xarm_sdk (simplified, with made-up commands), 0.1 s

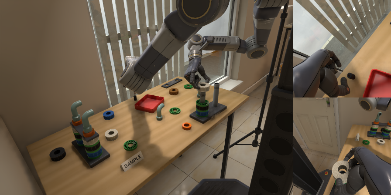R 227 -30 165, -60 0 -80, 0 100 0, 30, tips 15 17 110, 15 79 113, 6 45 63, -10 43 56, -22 42 51. L 630 77 57, 0 0 -100, -94 34 0, 17, tips 17 -24 106, 17 -70 107, 6 -43 74, -10 -40 66, -21 -39 60. Base. Camera -208 634 534, 70 -54 -46, -65 -76 -9
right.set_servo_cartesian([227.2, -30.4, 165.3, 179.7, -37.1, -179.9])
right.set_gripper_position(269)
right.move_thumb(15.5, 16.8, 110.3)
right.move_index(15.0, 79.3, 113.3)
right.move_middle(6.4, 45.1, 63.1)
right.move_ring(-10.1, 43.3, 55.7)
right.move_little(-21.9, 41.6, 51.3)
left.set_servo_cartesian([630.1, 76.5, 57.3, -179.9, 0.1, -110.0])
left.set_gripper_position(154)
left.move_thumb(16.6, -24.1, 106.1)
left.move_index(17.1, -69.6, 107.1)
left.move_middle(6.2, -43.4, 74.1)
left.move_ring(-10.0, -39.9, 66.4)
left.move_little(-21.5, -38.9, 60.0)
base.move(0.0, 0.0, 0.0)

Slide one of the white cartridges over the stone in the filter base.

right.set_servo_cartesian([227.2, -30.3, 165.5, 179.7, -37.1, -179.9])
right.set_gripper_position(137)
right.move_thumb(16.1, 25.4, 108.7)
right.move_index(16.2, 70.3, 111.3)
right.move_middle(6.4, 45.2, 63.1)
right.move_ring(-10.2, 43.6, 55.4)
right.move_little(-21.4, 41.1, 51.6)
left.set_servo_cartesian([629.6, 76.7, 53.4, -180.0, 0.1, -110.0])
left.set_gripper_position(155)
left.move_thumb(16.7, -24.5, 105.6)
left.move_index(17.0, -68.8, 107.0)
left.move_middle(5.9, -43.4, 74.5)
left.move_ring(-9.5, -40.1, 66.3)
left.move_little(-21.2, -39.0, 60.2)
base.move(0.0, -0.1, 0.0)
